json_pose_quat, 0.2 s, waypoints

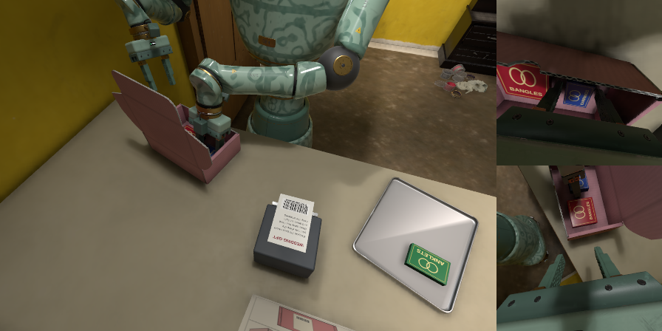R 410 -207 129, 24 36 -90, 97 -9 23, 56. L 475 4 21, 25 -1 -97, 6 100 1, 62. Base. Camera 775 358 546, -48 -35 -81, -55 84 -3
{"right": {"position": [0.410, -0.207, 0.129], "rotation": [0.047, -0.703, -0.675, -0.219], "gripper": 0.056}, "left": {"position": [0.475, 0.004, 0.021], "rotation": [0.128, 0.031, 0.991, 0.000], "gripper": 0.062}, "base": [0.000, 0.000, 0.000]}

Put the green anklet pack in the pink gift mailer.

{"right": {"position": [0.409, -0.206, 0.129]}, "left": {"position": [0.471, 0.001, 0.037]}}
